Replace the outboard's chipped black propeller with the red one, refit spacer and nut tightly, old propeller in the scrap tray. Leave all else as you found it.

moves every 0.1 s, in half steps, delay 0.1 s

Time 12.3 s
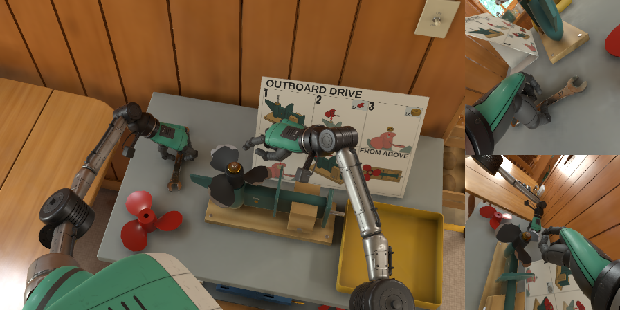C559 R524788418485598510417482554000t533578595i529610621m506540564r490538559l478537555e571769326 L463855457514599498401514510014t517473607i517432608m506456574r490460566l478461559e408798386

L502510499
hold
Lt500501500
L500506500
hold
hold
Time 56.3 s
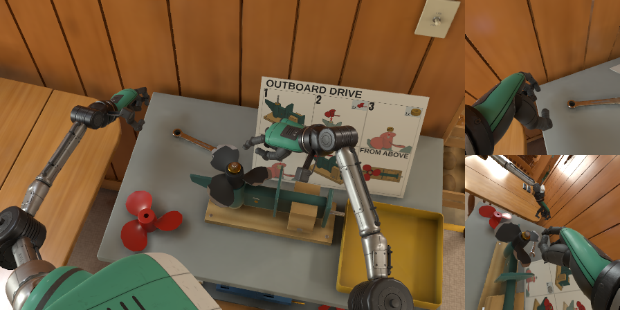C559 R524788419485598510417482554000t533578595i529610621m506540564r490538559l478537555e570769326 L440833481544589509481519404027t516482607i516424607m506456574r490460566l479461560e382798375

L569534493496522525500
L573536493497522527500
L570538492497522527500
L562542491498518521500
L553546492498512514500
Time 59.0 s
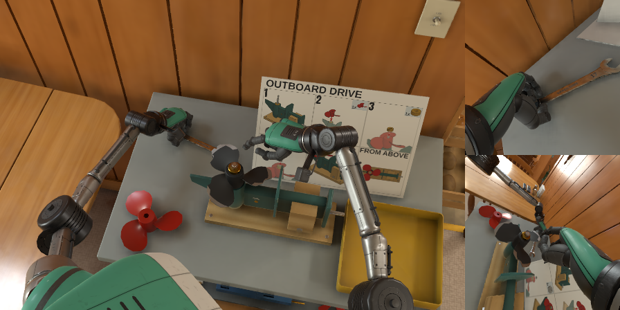C559 R524788419485598510417482554000t533578595i529610621m506540564r490538559l478537555e570769326 L464855478518598497455505411009t517471606i518437607m506456574r490460566l479461560e406801383

L488500501500498500500t500497500i500501500m500500499r500500499l500500499
L478500503500496500500t500500501i499498501m500500501r500500501l500500501
L464498508501492502500
L455498509501492502500m500500501e474492498
L449500511501490502500i500499501
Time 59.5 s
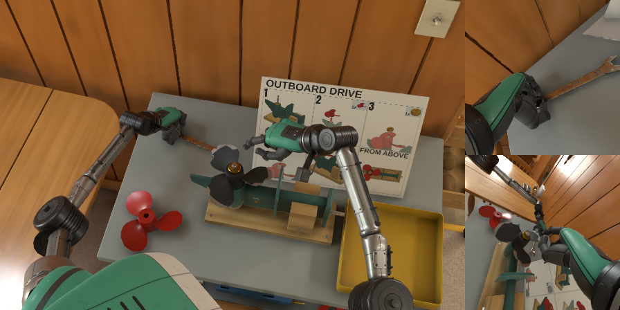C559 R524788419485598510417482554000t533578595i529610621m506540564r490538559l478537555e570769326 L459855479517598498458506409007t517469606i518437607m506457574r490460566l479461560e404801383

L448500512501490502500
L451500510501490502500
L455500509500492503500i500499500
L466500507500494503500
L476500504501496502500
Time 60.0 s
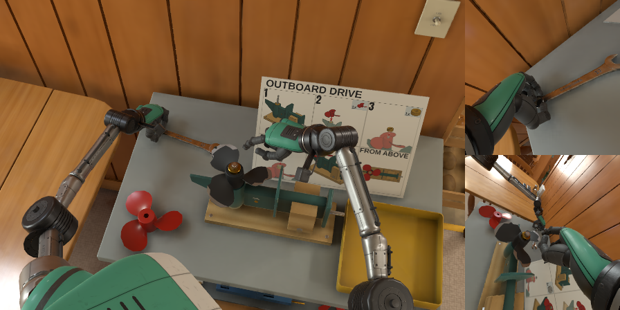C559 R524788419485598510417482554000t533578595i529610621m506540564r490538559l478537555e570769326 L447855482516599500465505406008t517469606i518436608m506457574r490460566l479461560e398800382

L487500502
L494500502500498500500
L498498501i499501500
hold
hold
hold
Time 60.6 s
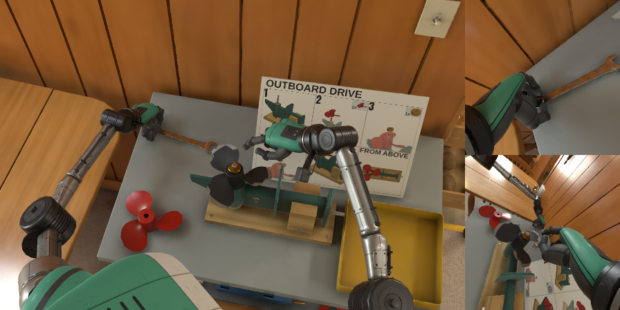C559 R524788419485598510417482554000t533578595i529610621m506540564r490538559l478537555e570769326 L444855483515599500467505406008t517470606i518436608m506457574r490460566l479461560e397800382

Lt500504500i499496499
Li499495499
hold
Li500499500
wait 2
L508500497501500502500
L521500492505500504500
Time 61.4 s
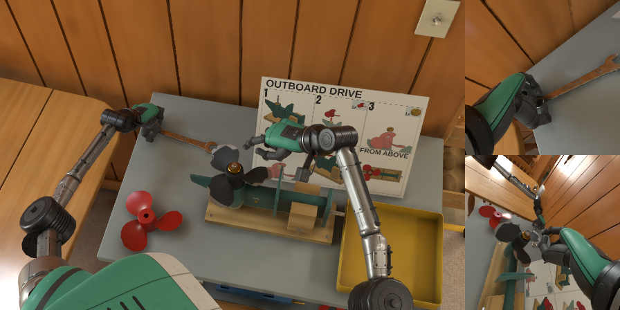C559 R524788419485598510417482554000t533578595i529610621m506540564r490538559l478537555e570769326 L444855483515599500467505406014t517473606i517432607m506457574r490460566l479461560e397800382

L540500484509500506500
L554498479510498508500
L562498476511498509500
L563498478511500509500
L553498482510500508500
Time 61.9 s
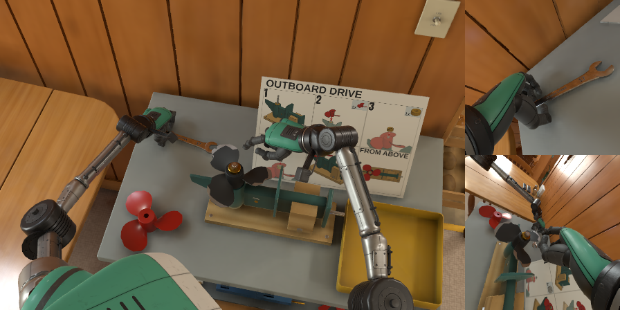C559 R524788419485598510417482554000t533578595i529610621m506540564r490538559l478537555e570769326 L454855479510599507468510406014t517473606i517432607m506457574r490460566l479461560e397802381

L541498486507500507500
L525498490505498504500
L514498495
L505500497500500500500
L502500499
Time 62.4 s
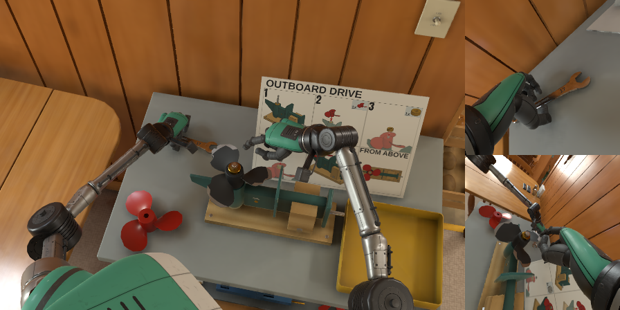C559 R524788419485598510417482554000t533578595i529610621m506540564r490538559l478537555e570769326 L464855476505599514468515406014t517473606i517432607m506457574r490460566l479461560e400804380

hold
hold
L507502495
L511506492
L511506492
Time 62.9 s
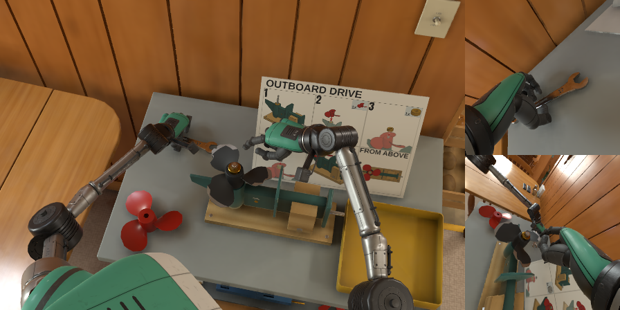C559 R524788419485598510417482554000t533578595i529610621m506540564r490538559l478537555e570769326 L465855476505599513467514407014t517473606i517432607m506457574r490460566l479461560e400804380

hold
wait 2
L499500498
L500502500
L500504500
L500504500
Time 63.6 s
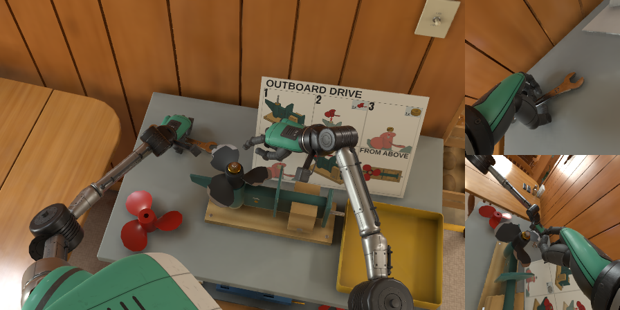C559 R524788419485598510417482554000t533578595i529610621m506540564r490538559l478537555e570769326 L466856475505599513467514407014t517473606i517432607m506457574r490460566l479461560e401805380

L500504500
L500504500
Lt500501501
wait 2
Lt500496501i500505501
hold
Li501505500
Lt501498500i501506499
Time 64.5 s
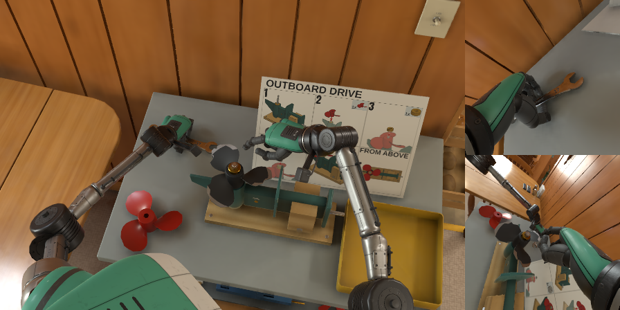C559 R524788419485598510417482554000t533578595i529610621m506540564r490538559l478537555e570769326 L466857475505599513467514407009t517470606i518437608m506457574r490460566l479461560e401805380

Li501506499
Lt500498500i500505500
Lt500501500i500501500
L500504500t500498499i500502498m500500499r500500499l500500499
L500506500i501503498m500500497r500500497l500500497
Lt501496499i501504498
Lm500500497r500500497l501500497
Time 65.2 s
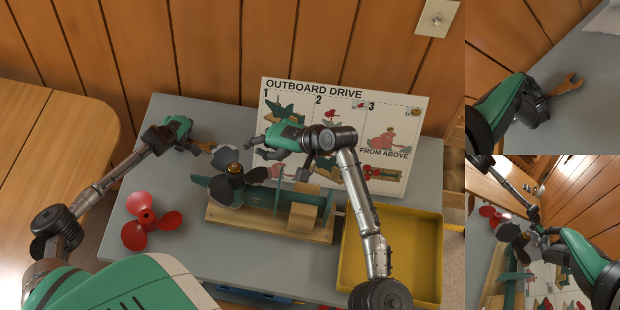C559 R524788419485598510417482554000t533578595i529610621m506540564r490538559l478537555e570769326 L466857475505599513467514407005t517468606i518440608m506457572r490460564l478461558e401805380

L500506500t500498499m500500497r500500497l501499498
Lm500500497
hold
Lr500499499l500500499
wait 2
L500502500
L500500500
L500496500507498500500
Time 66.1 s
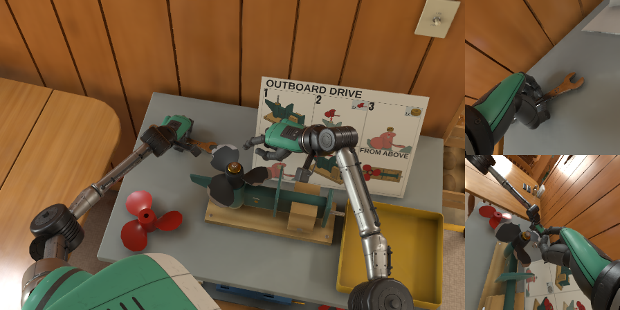C559 R524788419485598510417482554000t533578595i529610621m506540564r490538559l478537555e570769326 L466857475505599513467514407005t518468606i518440608m506457568r490459560l479460554e401805380

L499490498513498498500t500497499i501506498m500499499r499499499l500499499
L500488497510500498500
L499488498t500495498i501508496m500499498r500499498l500499498
Lt500494497i501509495m500500497r500499498
hold
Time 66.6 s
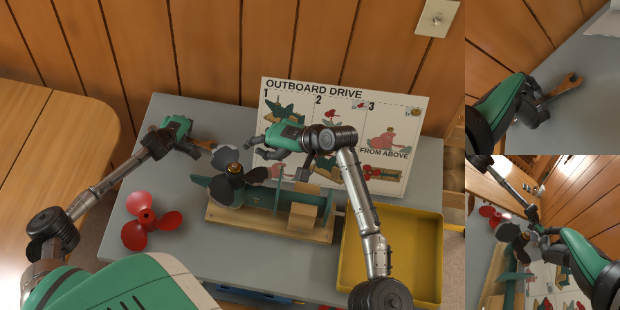C559 R524788419485598510417482554000t533578595i529610621m506540564r490538559l478537555e570769326 L466855475506598520468520408005t518468606i518440609m506456567r490458559l478459553e399806379

Lt500493497m500500497r500499498l500499499
hold
L500494500
R500498497 L500478500
L500460500500500497500
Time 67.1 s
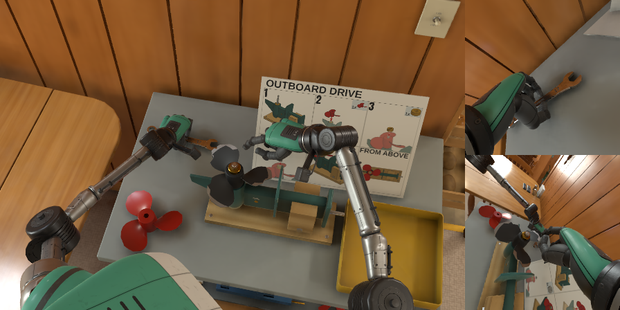C559 R524788419485598510417482554000t533578595i529610621m506540564r490538559l478537555e570769326 L466855475506598519468520407005t518468607i518440609m506455563r490457557l478458552e399806379

R500498497 L500446497
L499438498
L500422500
L500408500500504500500
L500398497500518500500
